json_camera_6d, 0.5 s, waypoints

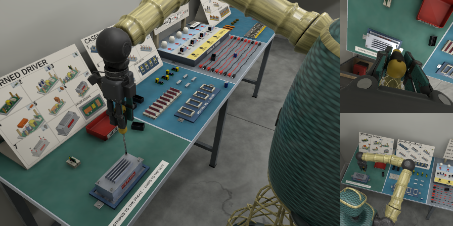R -146 13 798, -3 79 62, 46 -54 71, 31. Base. Camera 726, 3 -78 -62
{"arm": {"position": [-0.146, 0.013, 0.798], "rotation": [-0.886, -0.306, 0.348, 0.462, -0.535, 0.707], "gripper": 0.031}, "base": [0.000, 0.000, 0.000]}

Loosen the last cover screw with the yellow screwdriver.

{"arm": {"position": [-0.145, 0.012, 0.797], "rotation": [-0.920, 0.220, -0.324, -0.391, -0.578, 0.716], "gripper": 0.025}, "base": [0.000, 0.000, 0.000]}
